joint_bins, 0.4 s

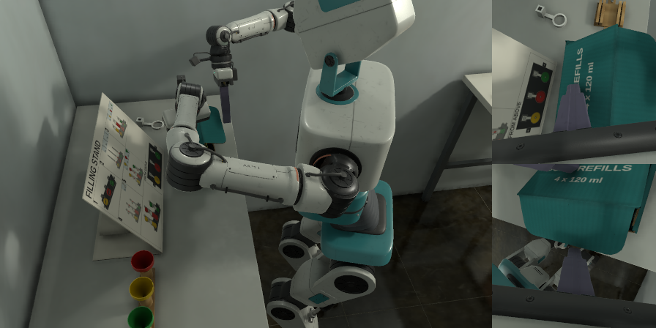R joints 96 57 -89 108 -63 83 28, 393 -166 154, -17 39 -91, 36 -83 -42, 0. L joints 104 15 -102 93 -89 58 29, 511 -72 141, 28 -34 -90, -78 -62 0, 0. Torso joints 319. Base. Camera 101 872 1041, 15 -68 -71, -98 -22 0

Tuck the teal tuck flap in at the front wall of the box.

127 126 128 126 128 128 125 0 128 128 128 129 128 128 128 0 128 128 128 128
